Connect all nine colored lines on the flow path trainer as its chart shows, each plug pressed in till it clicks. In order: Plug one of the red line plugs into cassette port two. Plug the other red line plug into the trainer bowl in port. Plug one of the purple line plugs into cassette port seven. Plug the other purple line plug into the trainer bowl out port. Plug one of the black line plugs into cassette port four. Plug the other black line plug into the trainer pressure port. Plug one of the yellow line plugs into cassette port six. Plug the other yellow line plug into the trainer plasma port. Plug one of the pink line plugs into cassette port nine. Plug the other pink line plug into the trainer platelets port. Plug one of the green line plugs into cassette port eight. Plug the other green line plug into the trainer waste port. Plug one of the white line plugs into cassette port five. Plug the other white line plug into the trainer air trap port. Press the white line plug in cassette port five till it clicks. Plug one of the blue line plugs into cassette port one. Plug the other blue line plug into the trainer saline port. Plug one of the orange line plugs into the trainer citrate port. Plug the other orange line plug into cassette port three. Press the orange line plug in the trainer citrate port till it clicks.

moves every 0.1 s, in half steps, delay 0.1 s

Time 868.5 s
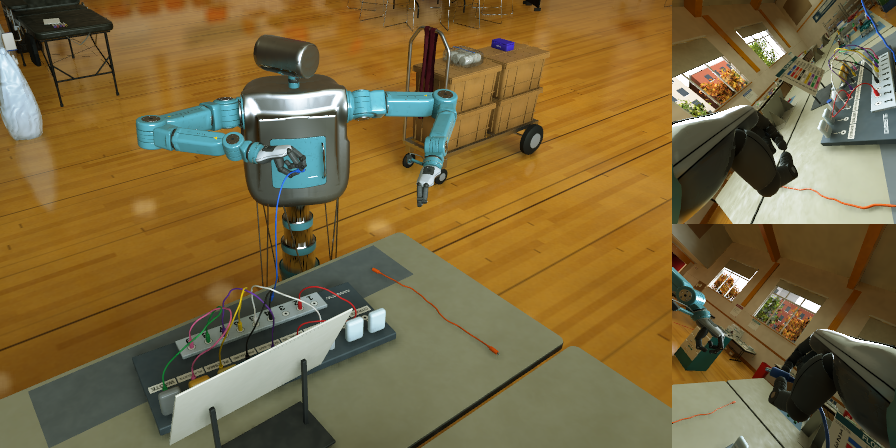C532 R473703641569570479563429470001t519534606i519556607m506545562e358685677 L570740654490593464524537590000t518464606i519442608m506457575e600694762

R479496491t502514493i501487492
R500500498t502512494i496489493
R502500500500500502500t503508496i498492495
Rt502506497i501495497
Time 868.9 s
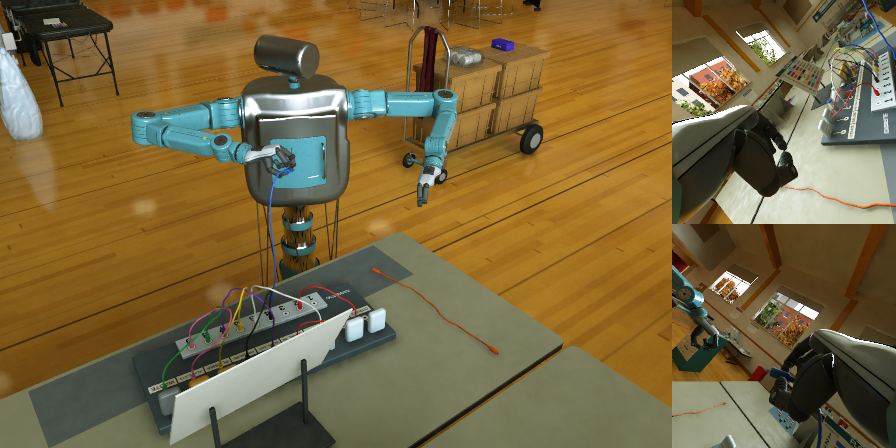C532 R468701639570568476562427473001t518534606i519556607m506545562e352684682 L570740654490593464524537590000t518464606i519442608m506457575e600694762

Le498500500
Ri500494497 Le498502500
Le498502500
Le498502500
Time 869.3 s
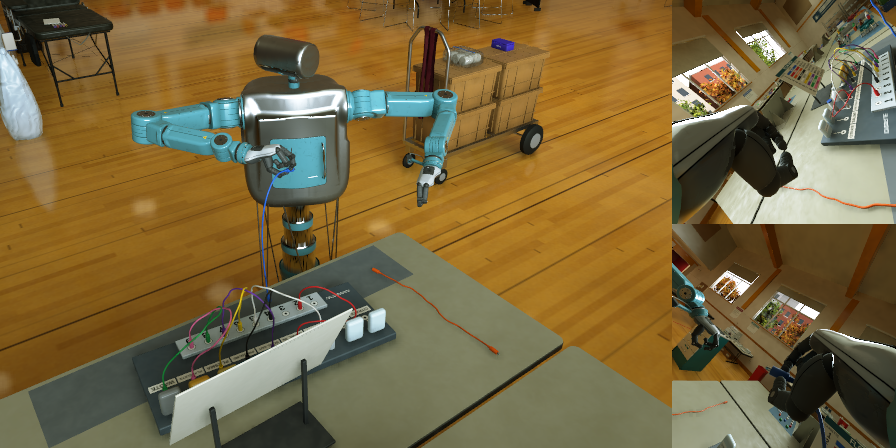C532 R468701639569568476563427473002t519534606i519556607m506545562e353683682 L570740654490593464524537590000t518464606i519442608m506457575e600694762

Le498502502
Le498502502
R485494493498500500500 L496498498500502498500t500506500i499494500e500498498
R457482481494498498500 L486496497498504496500t499512501i498488500e499492492
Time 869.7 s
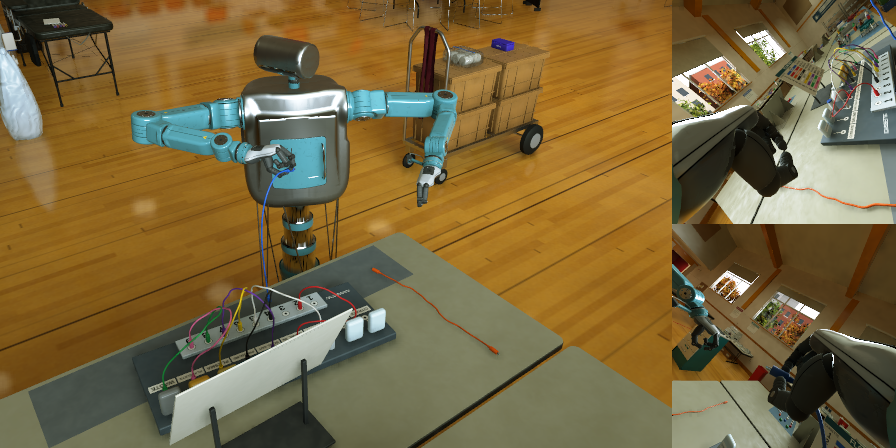C532 R468701639569568476563427473002t520534606i519556608m506545562e353683682 L570740654490593464524537590000t518464606i519442608m506457575e600694762

R446468478492498499500 L468490494493508492500t499515501i498484500e501484488
R459460485e489472519 L447484492489514489500t498513502i498486500e491588491
R479452491e497452520 L431480487485520483500t499509501
R496440498t499506498 L392472475479532479500t499505500
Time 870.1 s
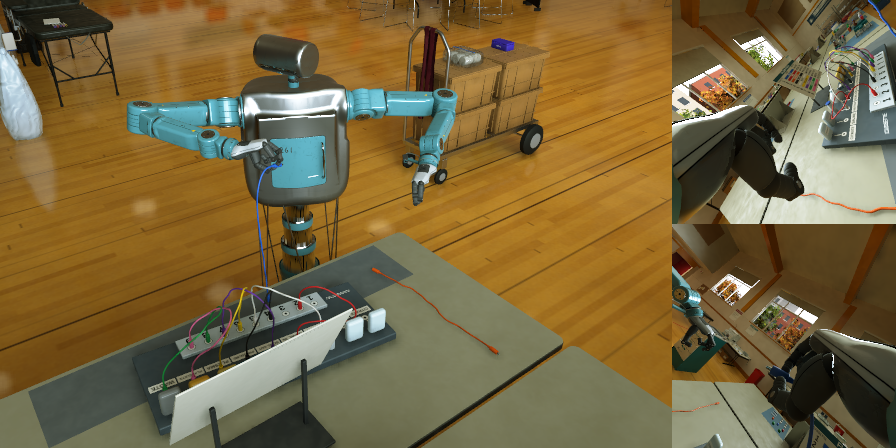C532 R460696636570566474562425477002t520534606i519556608m506545562e349677687 L567738654494592462528539588023t517479607i516426608m506457575e600693761

R502422500t499507497i501493496 L345460460472546472500t499502499
R500410498t499506497 L314450451468554466500t500501499
R498398498 L306442447465556462500
R500388498 L322440452465552462500
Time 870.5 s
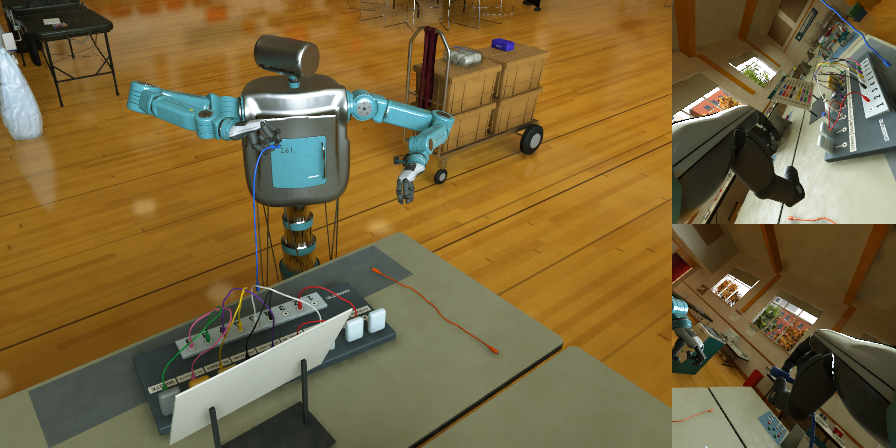C532 R459677635570567474563426477002t519534607i519556607m506545562e351662691 L552735650498588452546543577029t516484607i516422608m506457575e597712758

R500386500i501494497e526430532 L361450465472542468500
R500384502e524446526 L398466475478530475500
R502384502e525456520 L410472480478526477500
R502386500e527460514 L407472484478526477500
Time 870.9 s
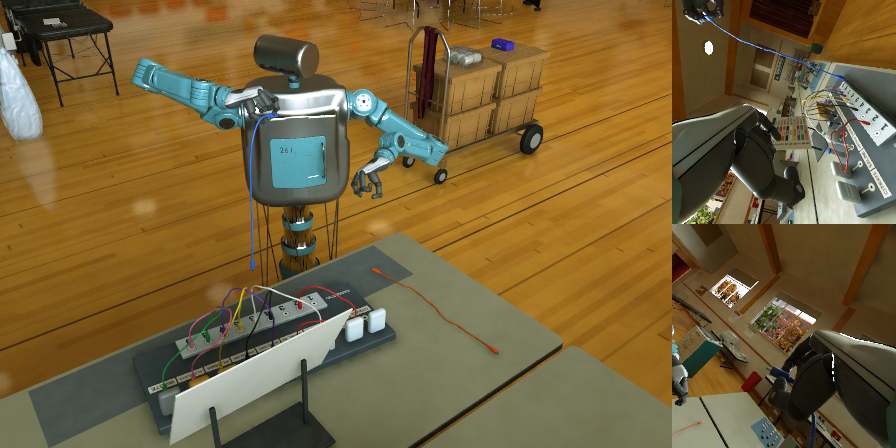C532 R459656635570567474563426477002t519534606i519556607m506545562e356647698 L526726643501578438573542554029t516484607i516422608m506457575e589726734

R500386498e529466508 L405472490480528477500
R498386500e530472502 L404470497481528479500
R500392500e534478496 L404472503481528479500
R502404500e533480490 L406472504480526477500
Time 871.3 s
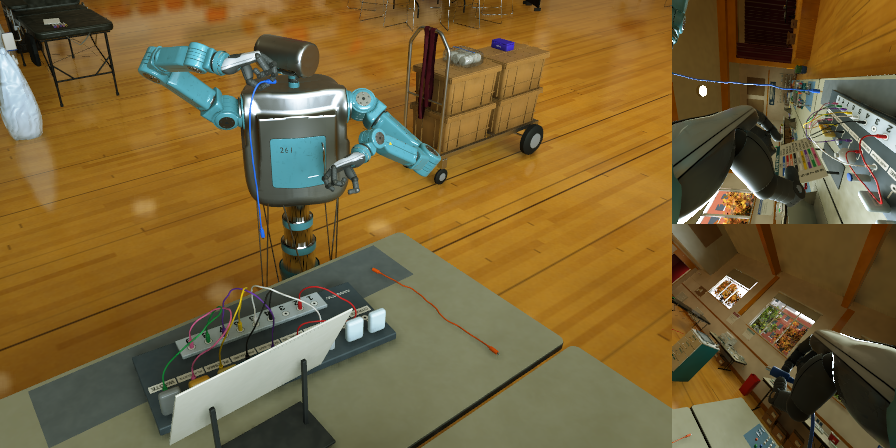C532 R459632635570567474563426477002t519534606i519556607m506545562e363640700 L506720640500568427588535532029t516484607i516422608m506457575e579728718

R500426500e529486488 L408472502480526477500
R500450500e519492491 L406472502481528479500
R500472500 L406474500481528479500
L408472500480528477500
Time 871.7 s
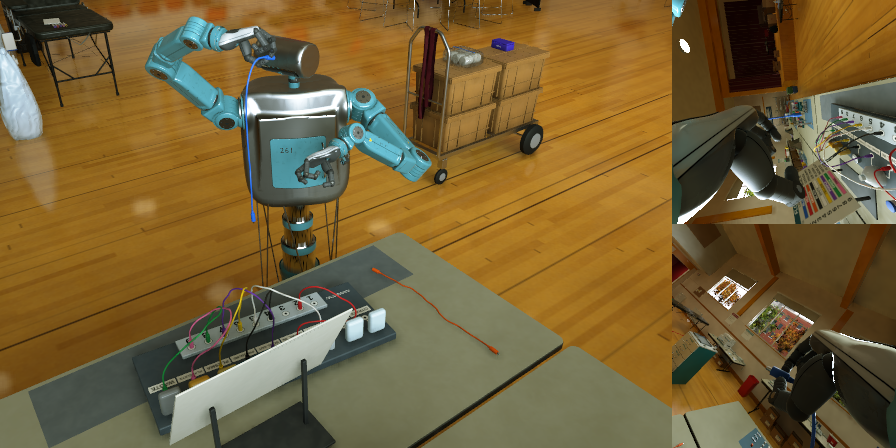C532 R459616635570567474563426476002t519534606i519556607m506545562e369636698 L486713640495557418597522510029t516484607i516422608m506457575e569726704

L414474500481526479500
L420474499483524481500
L434480501485520485500
L454486501489514489500
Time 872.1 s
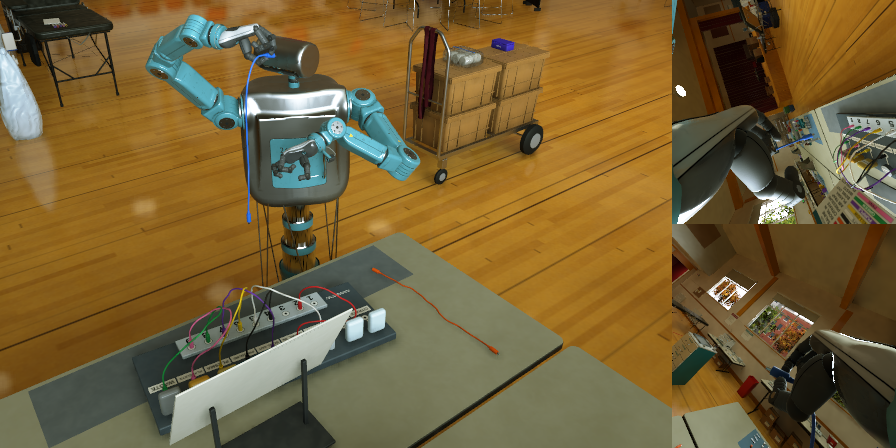C532 R459614635570567474563426476002t519534606i519556607m506545562e370636698 L467707640487547412599507489029t516484607i516422608m506457575e557719692

R500500500 L474492502494508494500
L490496501498504498500
hold
hold
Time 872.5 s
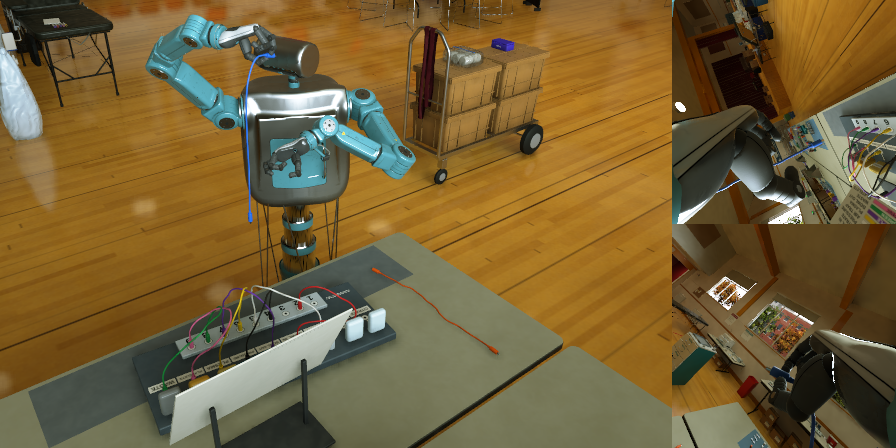C532 R459614635570567474563426477002t519534606i519556607m506545562e369636698 L460705640484543411598500482029t516484607i516422608m506457575e553716689

hold
hold
R500500498
hold
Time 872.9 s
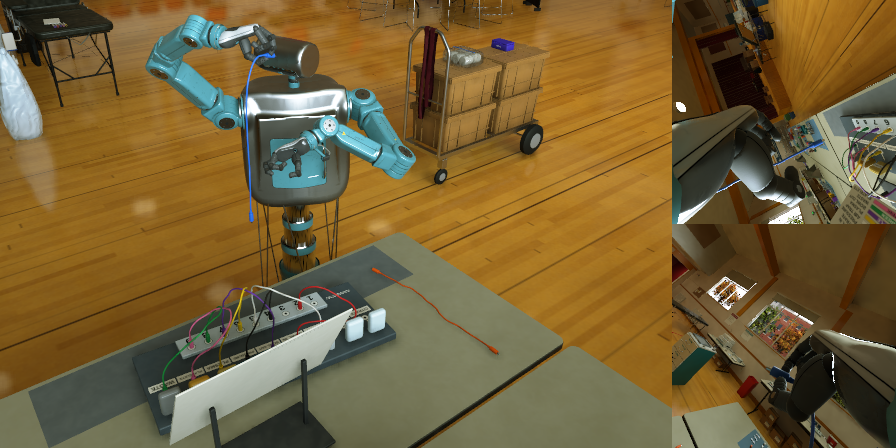C532 R459615635570567474562426477002t519534606i519556607m506545562e369636698 L460705640484543411598500482029t516484607i516422608m506457575e553716689

hold
hold
hold
hold
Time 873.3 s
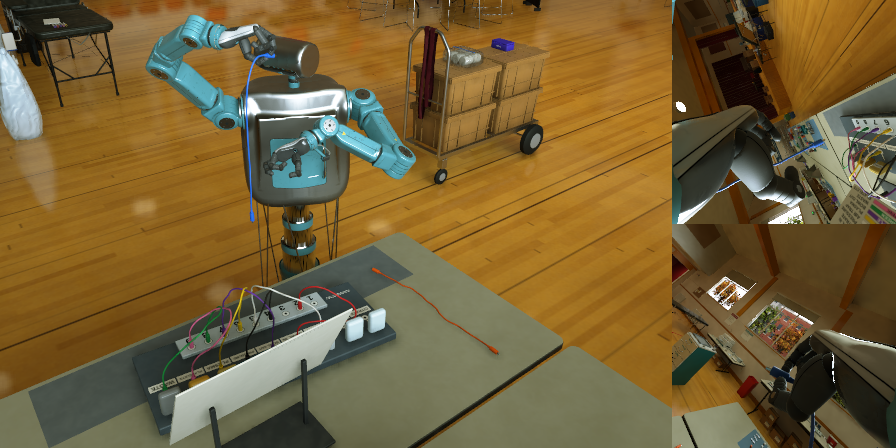C532 R459615635570567474563426477002t519534606i519556607m506545562e370636698 L460705640484543411598500482029t516484607i516422608m506457575e553716689

Le492510501
Le470540504
Le449566510
L498500500e435574514
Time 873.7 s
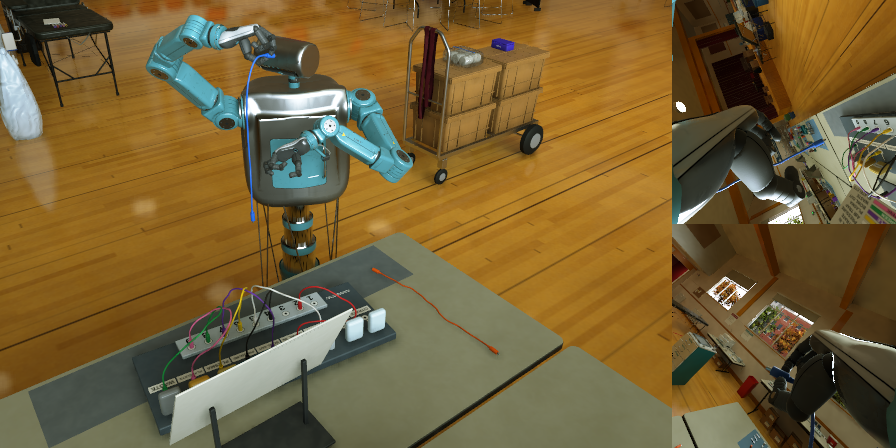C532 R459615635570567474563426477002t519534606i519556607m506545562e370636698 L460705640483543411598500482029t516484607i516422608m506457575e551719689

Le427568519
Le419564524
Le416556526
Le410548528
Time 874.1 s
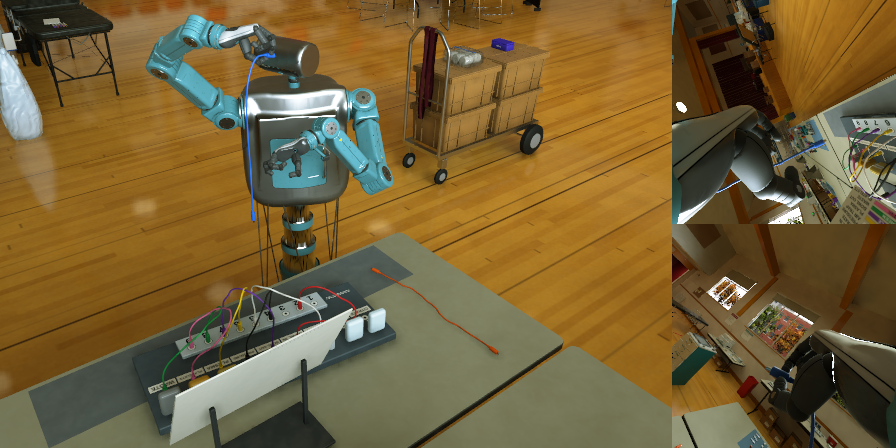C532 R459614635570567474563426477002t519534606i519556607m506545562e370636698 L460705640483543411598501481029t516484607i516422608m506457575e536734693

Le410538530
L500500500e439522522
Le475506510
hold
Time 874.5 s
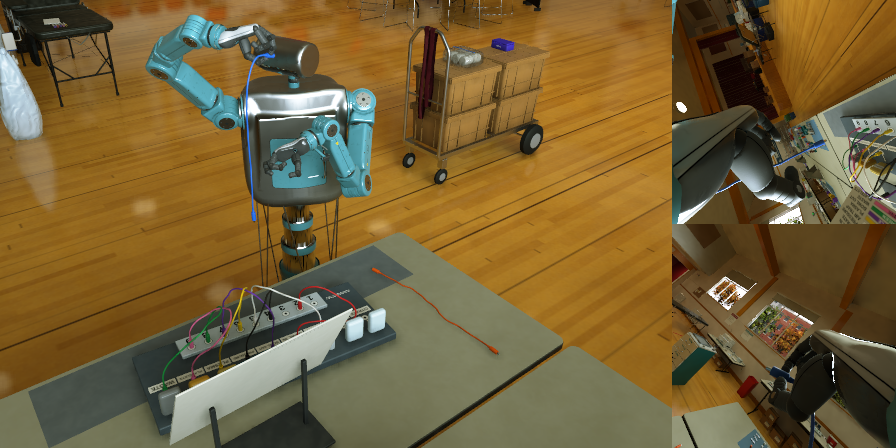C532 R459614635570567474562426477002t519534606i519556607m506545562e370636698 L460705640483543411598500482029t516484607i516422608m506457575e519742699

hold
hold
hold
hold
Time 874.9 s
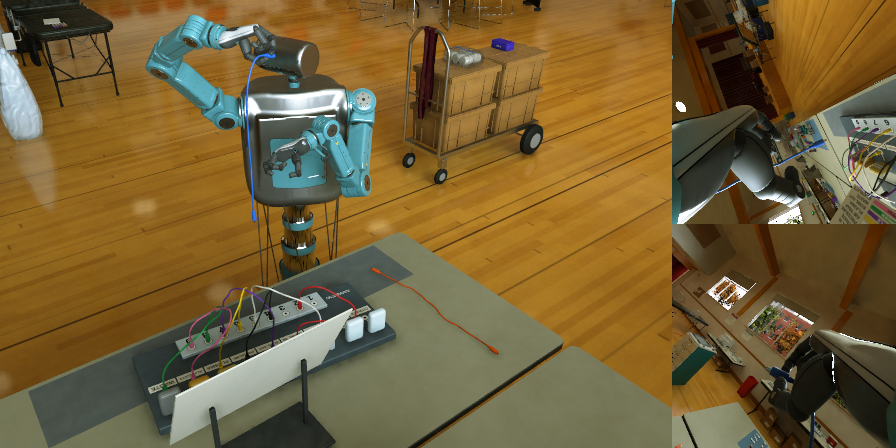C532 R459615635570567474563426477002t519534606i519556607m506545562e370636698 L460705640484543411598500482029t516484607i516422608m506457575e519742699

hold
hold
Rt499506497i502493496
hold
hold
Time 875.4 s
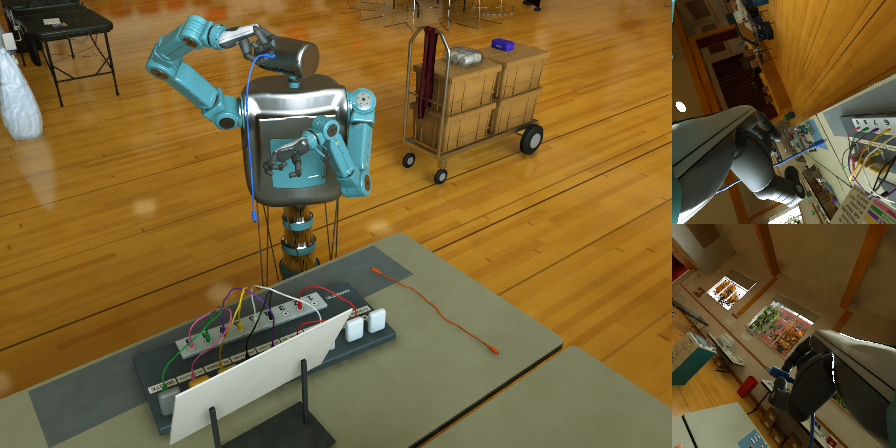C532 R459615635570567474563426477002t518534606i519556607m506545562e370636698 L460705640484543411598500482029t516484607i516422608m506457575e519742699

hold
hold
hold
hold
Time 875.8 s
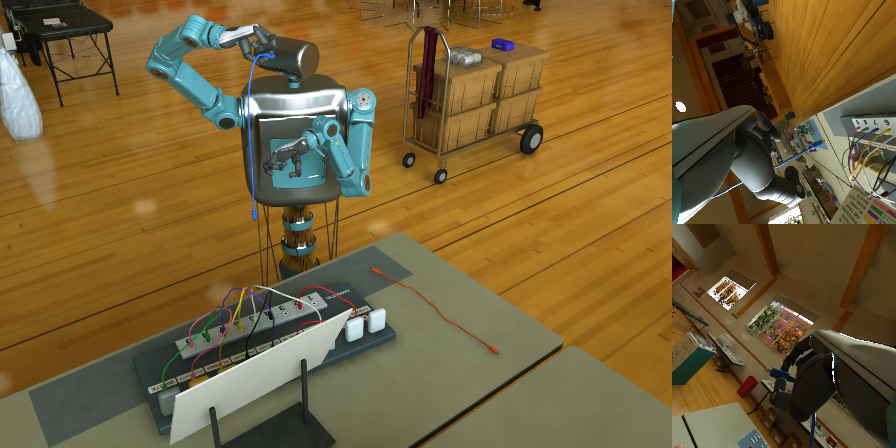C532 R459615635570567474563426477002t518534606i520556607m506545562e370636698 L460705640484543411598500482029t516484607i516422608m506457575e519742699

hold
hold
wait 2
L494506494
L485514487e512498495
